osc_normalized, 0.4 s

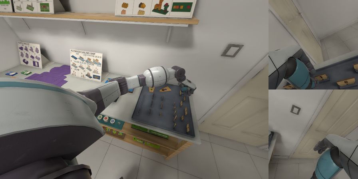R 648 -246 496, 0 0 -100, 100 0 0, 119, tips 21 -14 152, 30 130 154, 6 130 155. L 869 150 58, 4 -8 -100, -68 73 -9, 3, tips 22 -40 153, 24 -73 155, 8 -54 93. Base. Head 48 44. Camera 175 61 640, 49 53 -69, 74 -68 0

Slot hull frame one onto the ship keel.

[0.000, 0.000, 0.000, 0.000, 0.000, 0.000, -1.00, 0.000, 0.000, 0.000, 0.000, 0.000, 0.000, 0.000, 0.000, 0.000, 0.000, 0.000, -0.035, 0.000, 0.000, 0.000, 1.00, -0.005, -0.030, 0.000, 0.000, 0.035, 0.001, 0.000, 0.000, 0.000, 0.000, 0.000, 0.000, 0.000, 0.000]
